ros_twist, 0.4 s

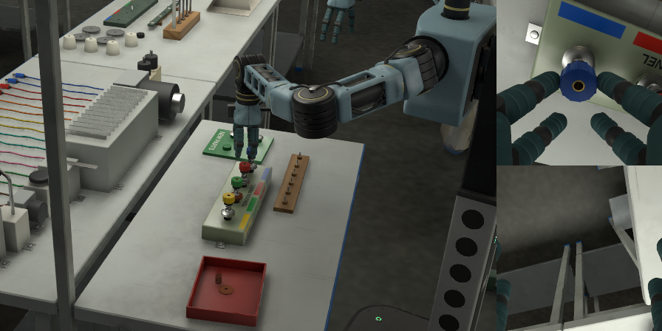R 426 -204 285, 0 0 -100, 0 100 0, 112, tips 19 -66 131, 19 66 131, -19 66 131, -19 -66 131. L 451 299 104, 0 0 -100, -57 82 0, 25, tips 19 20 131, 19 -21 132, -19 -18 131, -19 17 131. Base. Camera -331 1830 981, 40 -79 -47, -88 -48 6

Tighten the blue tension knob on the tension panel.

right_twist: {linear: {x: 0.000, y: 0.000, z: 0.000}, angular: {x: 0.00, y: 0.00, z: 0.00}}
right_gripper: {position: 0.112}
right_thumb: {thumb_x: 0.000, thumb_y: 0.000, thumb_z: 0.000}
right_index: {index_x: 0.000, index_y: 0.000, index_z: 0.000}
right_middle: {middle_x: 0.000, middle_y: 0.000, middle_z: 0.000}
right_ring: {ring_x: 0.000, ring_y: 0.000, ring_z: 0.000}
left_twist: {linear: {x: 0.000, y: 0.000, z: -0.002}, angular: {x: 0.00, y: 0.00, z: 0.01}}
left_gripper: {position: 0.007}
left_thumb: {thumb_x: 0.000, thumb_y: -0.035, thumb_z: -0.012}
left_index: {index_x: 0.000, index_y: 0.050, index_z: -0.019}
left_middle: {middle_x: 0.000, middle_y: 0.038, middle_z: -0.018}
left_ring: {ring_x: 0.000, ring_y: -0.040, ring_z: -0.020}
cmd_vel: {linear: {x: 0.000, y: 0.000}, angular: {z: 0.000}}
